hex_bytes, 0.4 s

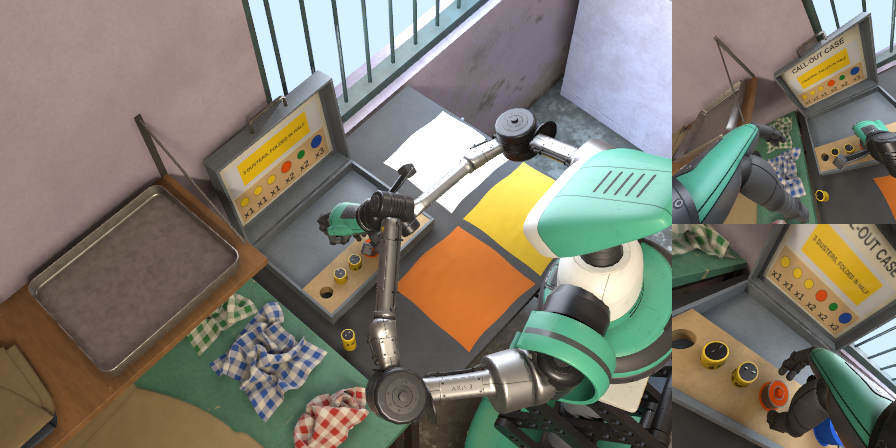R -77 1682 1049, 1 100 0, -71 0 71, 52, tips 15 13 124, 24 80 125, 6 80 125, -10 40 66, -21 39 59. L -98 1361 864, 0 100 0, 88 0 -48, 95, tips 15 9 124, 24 -99 125, 6 -103 125, -10 -40 67, -21 -39 60. Base. Camera 1751, -8 83 55, 100 10 0

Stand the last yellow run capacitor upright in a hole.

7EA7F863E8008008007568008008008008008008008008008008008008008008006F17E09F97FF7FE8555E880373E8057F98668047FF8C9800800800800800800800800800800
